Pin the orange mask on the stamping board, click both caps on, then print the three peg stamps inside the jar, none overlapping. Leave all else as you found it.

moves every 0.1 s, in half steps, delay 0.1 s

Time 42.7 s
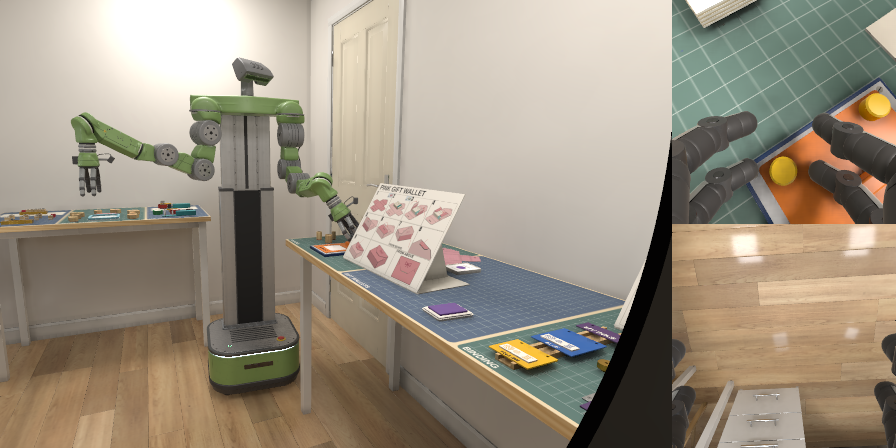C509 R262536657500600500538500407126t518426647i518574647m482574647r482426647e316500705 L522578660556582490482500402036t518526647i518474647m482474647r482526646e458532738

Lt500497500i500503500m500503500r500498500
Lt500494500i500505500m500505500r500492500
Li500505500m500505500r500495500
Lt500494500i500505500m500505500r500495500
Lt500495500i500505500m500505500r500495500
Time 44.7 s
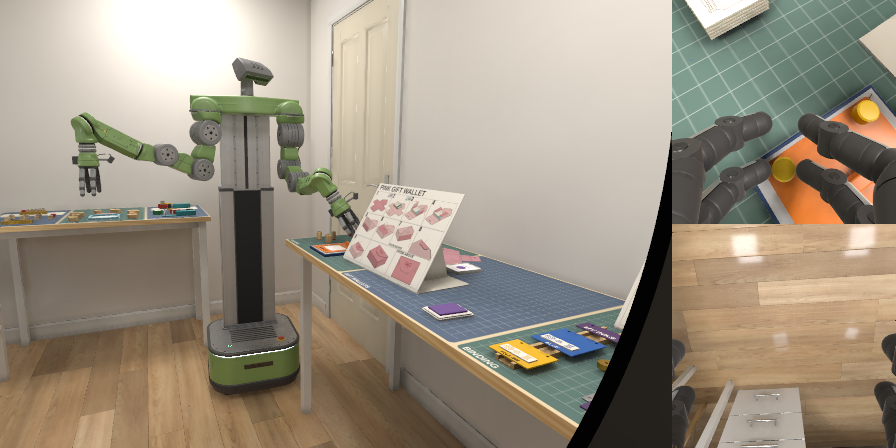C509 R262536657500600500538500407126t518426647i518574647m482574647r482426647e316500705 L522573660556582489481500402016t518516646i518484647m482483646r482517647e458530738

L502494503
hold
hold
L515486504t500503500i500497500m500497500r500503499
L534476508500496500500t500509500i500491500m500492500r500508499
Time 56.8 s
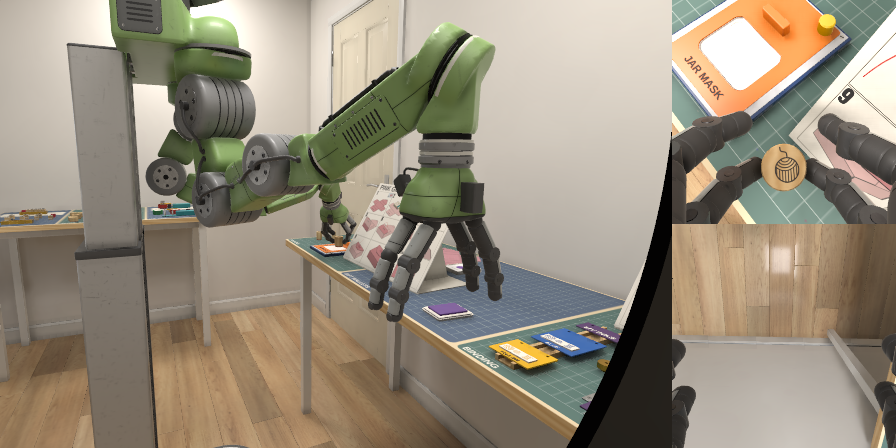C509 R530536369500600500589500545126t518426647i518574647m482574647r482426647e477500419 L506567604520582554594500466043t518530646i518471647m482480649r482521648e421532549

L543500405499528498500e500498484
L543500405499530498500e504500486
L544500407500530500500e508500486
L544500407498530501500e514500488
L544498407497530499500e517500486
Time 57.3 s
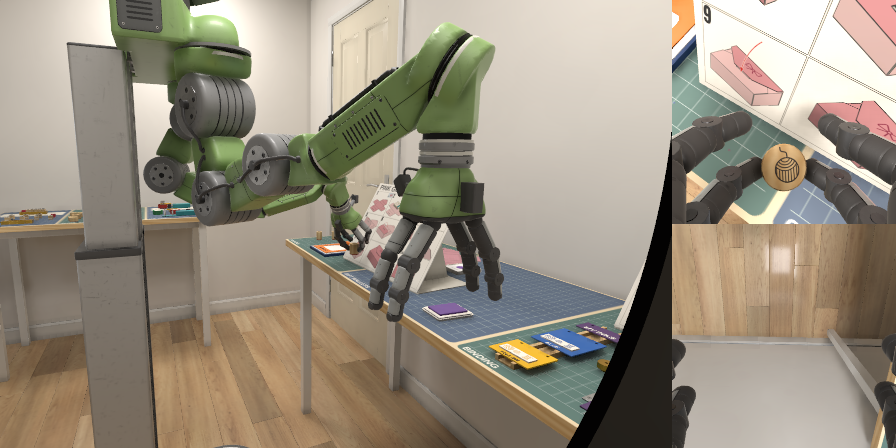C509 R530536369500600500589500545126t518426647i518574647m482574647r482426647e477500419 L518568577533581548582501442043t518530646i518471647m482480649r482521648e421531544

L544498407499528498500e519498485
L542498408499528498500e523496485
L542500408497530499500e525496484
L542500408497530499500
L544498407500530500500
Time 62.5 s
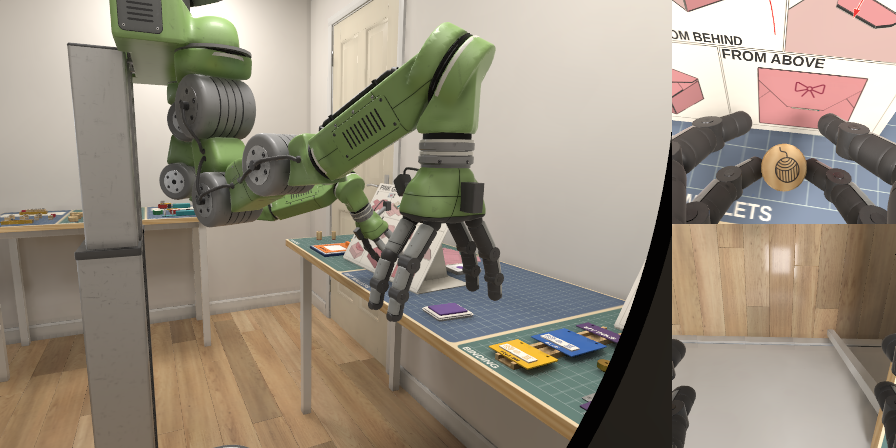C509 R530536370500600500589500545126t518426647i518574647m482574647r482426647e477500419 L536567540548582531554499416043t518530646i518471647m482480649r482521648e432531537

L453500600500470500500
L450500599501470502500
L450502599503470501500
L451500601503470501500
L451500601501470502500
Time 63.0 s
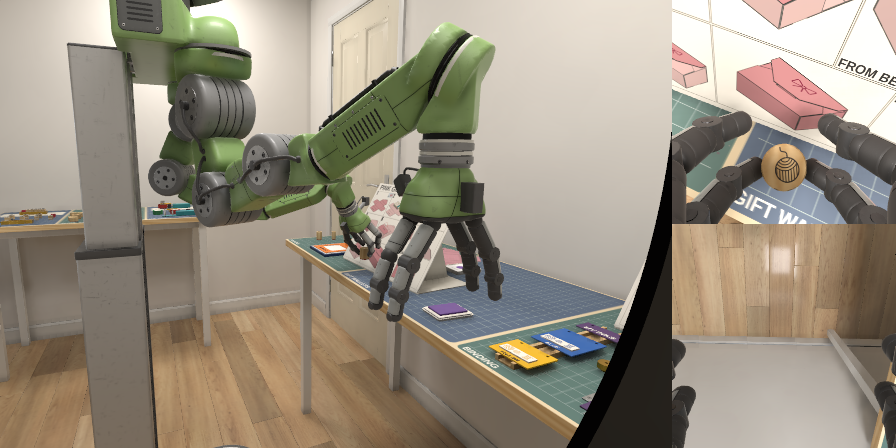C509 R530536370500600500589500545126t518426647i518574647m482574647r482426647e477500419 L523568567538582542575499434043t518530646i518471647m482480649r482521648e424533543

L451500601500470500500
L452500598500470500500
L452500598501470502500
L453500600503470501500
L454500599503470501500
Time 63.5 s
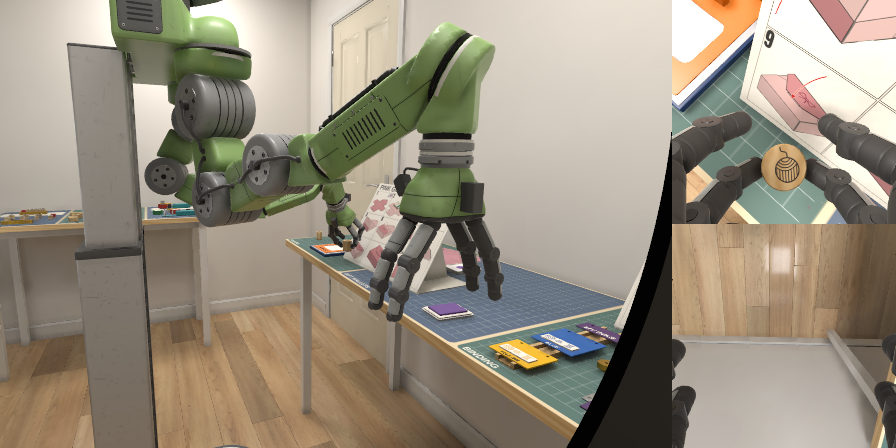C509 R530536369500600500589500545126t518426647i518574647m482574647r482426647e477500419 L510568595525582551590499457043t518530646i518471647m482480649r482521648e421533547

L458500601501472502500
L466500604500482500500
L473500607502492499500
L481498605
L487498599
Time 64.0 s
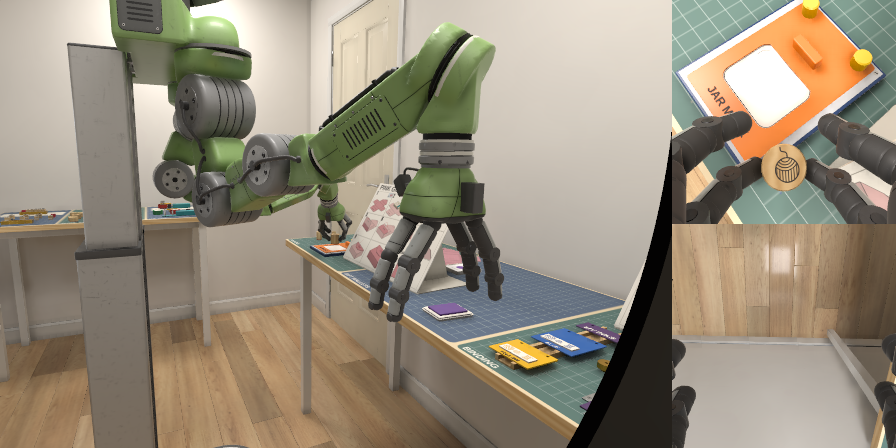C509 R530536369500600500589500545126t518426647i518574647m482574647r482426647e477500419 L500568623514582555597500475043t518530646i518471647m482480649r482521648e424533554

L490498588
L491498574
L494498558
L494500542
L495498524
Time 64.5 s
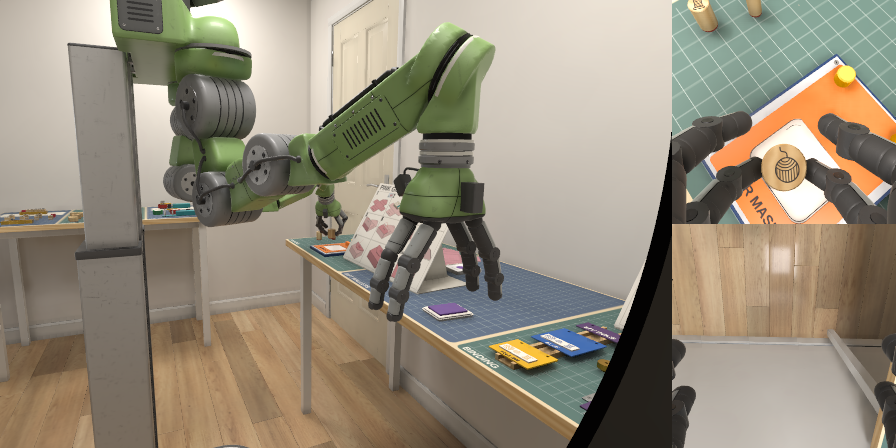C509 R530536370500600500589500545126t518426647i518574647m482574647r482426647e477500419 L498568645514582555597500476043t518530646i518471647m482480649r482521648e429531563

Le500478504
Le500478500
Le502484499
Le501488502
L498500501
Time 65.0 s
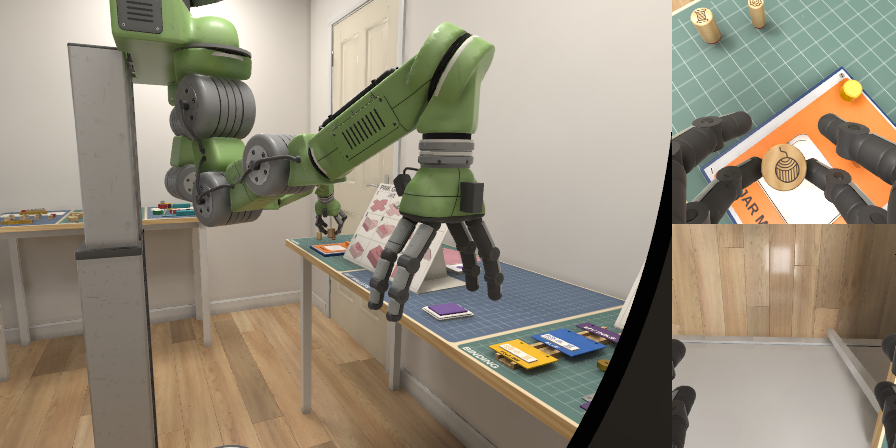C509 R530536369500600500589500545126t518426647i518574647m482574647r482426647e477500419 L497568648514582555597500475043t518530646i518471647m482480649r482521648e430530565

L497502499
Re500502500 L498518492e497496495
L498534485
L498536488
L498528497
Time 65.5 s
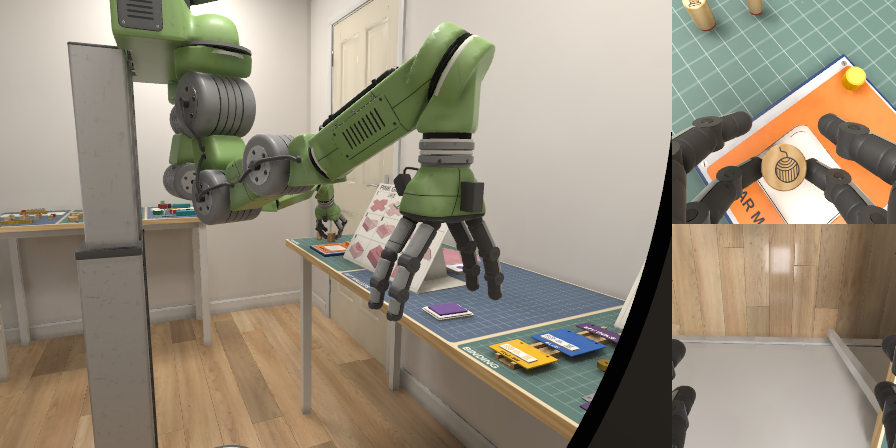C509 R530536370500600500589500545126t518426647i518574647m482574647r482426647e478500419 L497573646514582555597500475043t518530646i518471647m482480649r482521648e429530563

L498518501
L498510501
hold
hold
hold
L497510499
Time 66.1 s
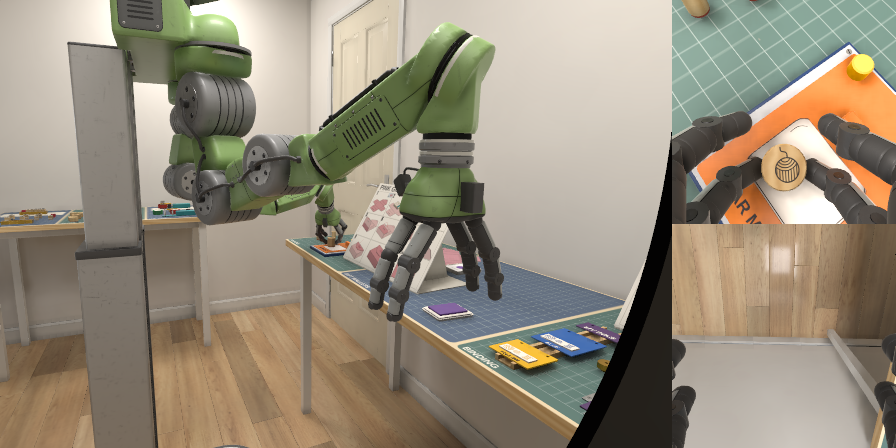C509 R530536370500600500589500545126t518426647i518574647m482574647r482426647e478500419 L498577645514582556597500475043t518530646i518471647m482480649r482521648e428532563

L498514501
L498484501
L497450504500498500500
L496444518500494500500
L494460535500490500500
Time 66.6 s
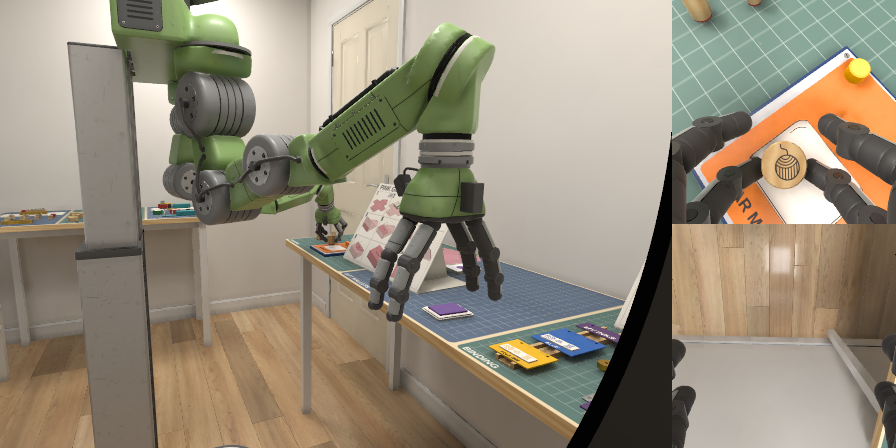C509 R530536370500600500589500545126t518426647i518574647m482574647r482426647e478500419 L498573646514582556597500476043t518530646i518471647m482480649r482520648e429531563

L493480561500482500500
L490494585498476501500
L491500599500474500500
L490504597500474500500
L489520579500476500500
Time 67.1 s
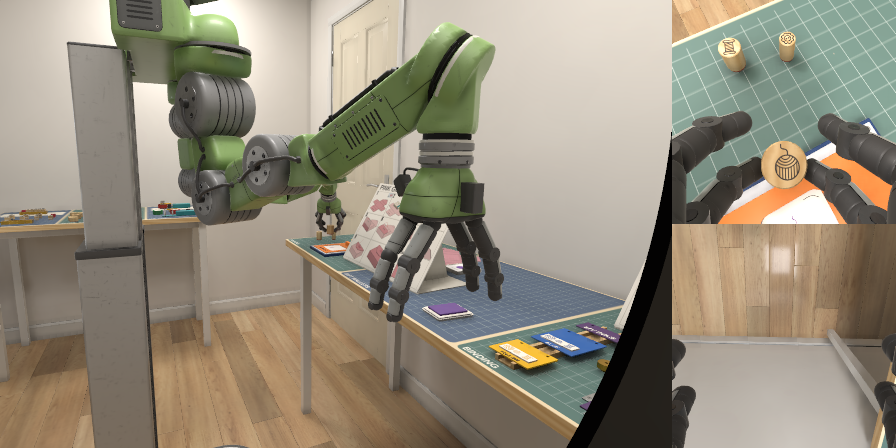C509 R530536370500600500589500545126t518426647i518574647m482574647r482426647e478500419 L496568664504582557600500493043t518530646i518471647m482480649r482520648e438524575

L492534559502482499500
L495544532502490499500
L495544512
L497540502
L498526501
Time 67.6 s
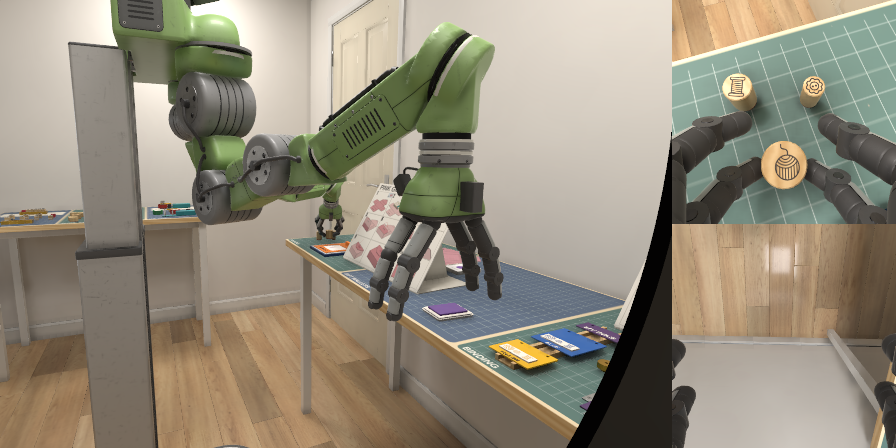C509 R530536370500600500589500545126t518426647i518574647m482574647r482426647e477500419 L494577677495582557600500507043t518530646i518471647m482480649r482520648e444521586

L499512498
L499504498
hold
hold
Lm500491500r500509500
Lr500508500
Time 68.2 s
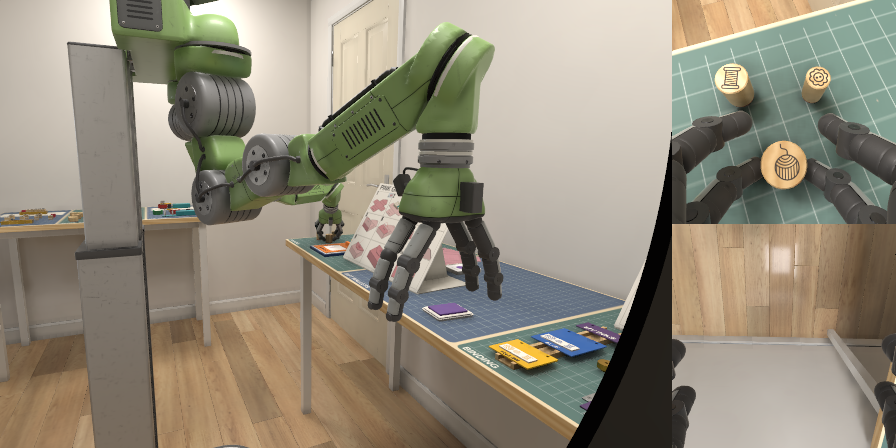C509 R530536370500600500589500545126t518426647i518574647m482574647r482426647e477500419 L494581678496582557600500507043t518530646i518471647m482480649r482520648e444522586

L497502499m500491500r500508500
Lm500492499r500508499
hold
Lm500497499
Lm500499499
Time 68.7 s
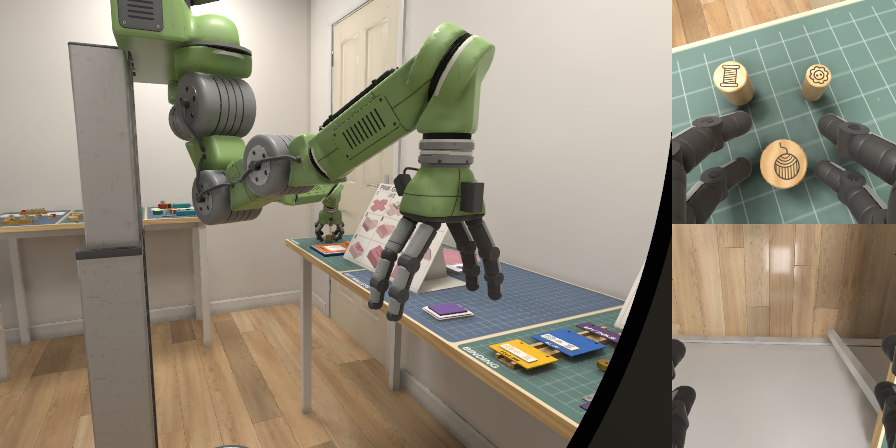C509 R530536370500600500589500545126t518426647i518574647m482574647r482426647e477500419 L494581677496582557600500507043t518530646i518471647m482468648r482531647e444523586

hold
hold
L498472501t500501500i500498500m500502499r500498499
L494446506500502500500
L485438522500510500500m500501500
L473448538500518500500
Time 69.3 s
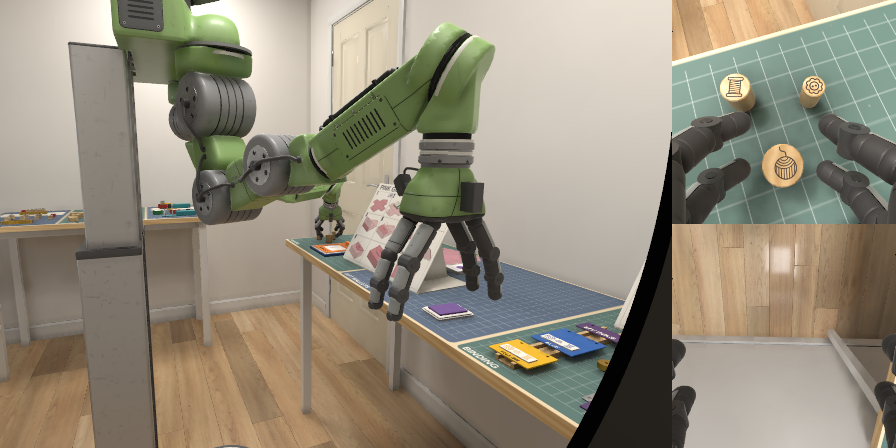C509 R530536370500600500589500545126t518426647i518574647m482574647r482426647e477500419 L494575678496582557600500506045t518530646i518469647m482469646r482532647e444521586

L465468552500524500500
L463488557500528500500
L469496552500524500500
L476498539500518500500
L486498519
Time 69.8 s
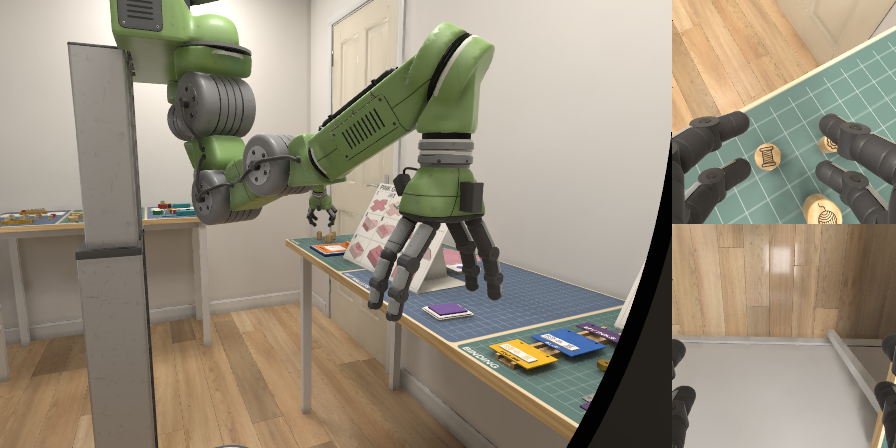C509 R530536370500600500589500545126t518426647i518574647m482574647r482426647e477500419 L487568691508582556599500485046t518531646i518469647m482469647r482531646e438518592

hold
L497498499501500497500
hold
L497500499500500500500
L497502499t500498500i500503500m500503500r500498500
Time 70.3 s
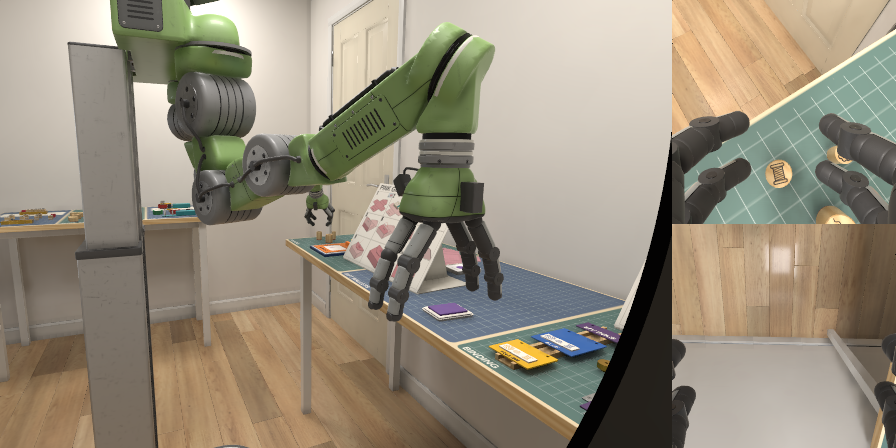C509 R530536370500600500589500545126t518426647i518574647m482574647r482426647e477500419 L485568693511582556598499481046t518531646i518469647m482469647r482531646e436518593

L496520497i500504499m500504499r500497500
L493538495t500489498i500516496m500516496r500485497
L493544495t500498500i500502500m500502500r500497500
L496540497t500492499i500511498m500511498r500489498
L499534498t500503501i500495502m500495502r500505502
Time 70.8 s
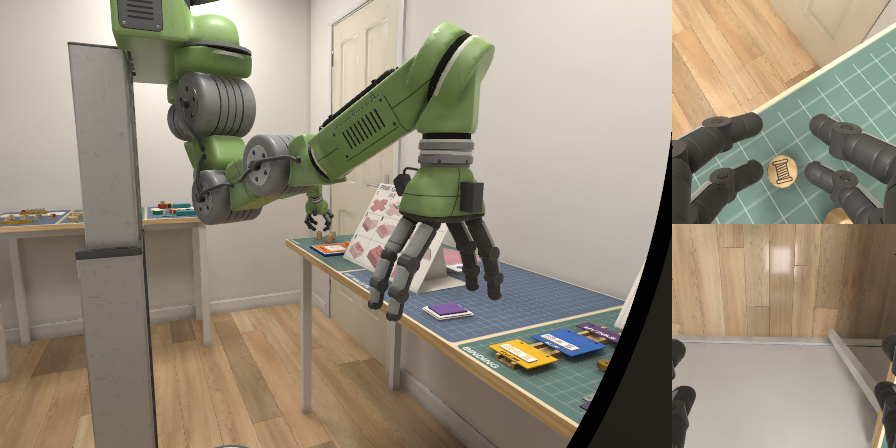C509 R530536370500600500589500545126t518426647i518574647m482574647r482426647e477500419 L484575693511582556598500481029t518524646i518478645m482479645r482522645e436521593

L499524498m500495501
L497512499
L497502499
hold
Li500499500
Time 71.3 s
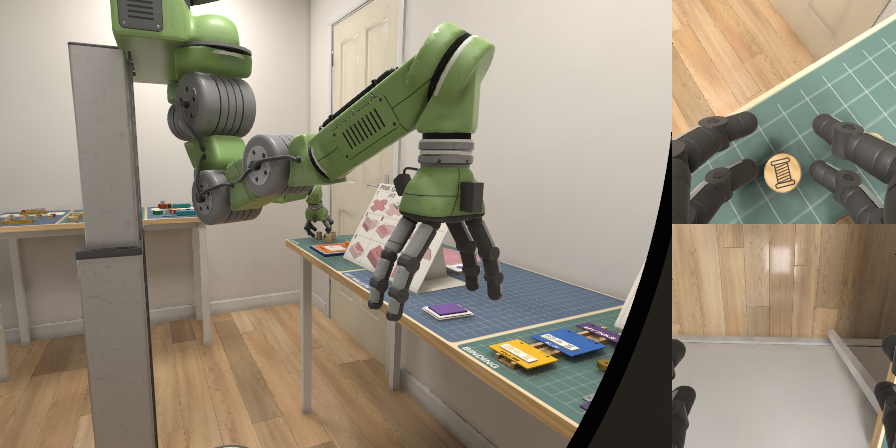C509 R530536370500600500589500545126t518426647i518574647m482574647r482426647e477500419 L484581693511582556598500481036t518526646i518474647m482474646r482527647e436522593

Lm500508500r500491500
Lm500506501r500492500
Lm500507501r500492500
Lm500508500r500492500
Lm500508500
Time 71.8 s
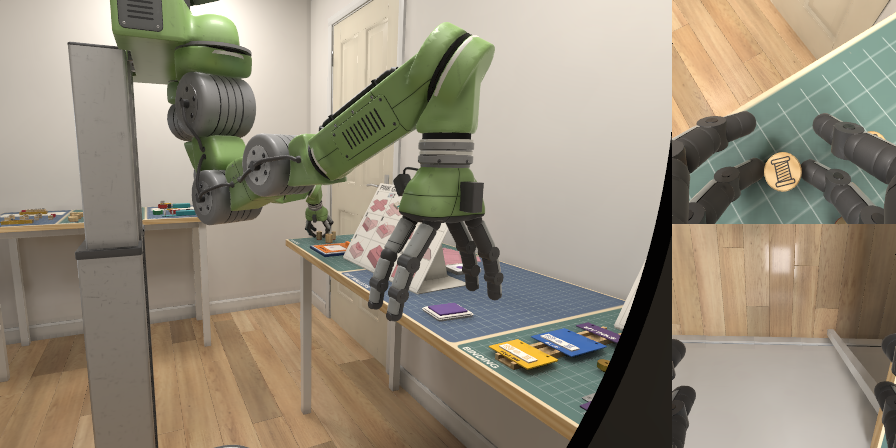C509 R530536370500600500589500545126t518426647i518574647m482574647r482426647e477500419 L484581693511582556598500481037t518526646i518473647m482480647r482519647e436522593

Lm500509499r500492499
Lm500511498r500489497
hold
hold
Lm500510497
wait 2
